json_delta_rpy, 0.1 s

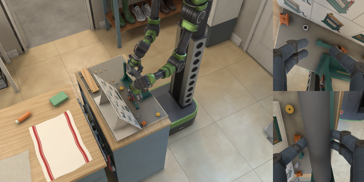R 441 110 1044, 0 -1 -100, -99 -14 0, 37, tips 0 -27 144, 12 27 147, -12 27 147. L 550 308 1026, 7 4 -100, 35 -94 -1, 38, tips 0 28 146, 12 -27 147, -12 -27 147. Base. Camera 1028 1337 2571, -27 -55 -79, -89 46 -2

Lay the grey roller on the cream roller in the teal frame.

{"right": {"position": {"x": -0.1, "y": -0.4, "z": -3.9}, "grip": 0.18}}
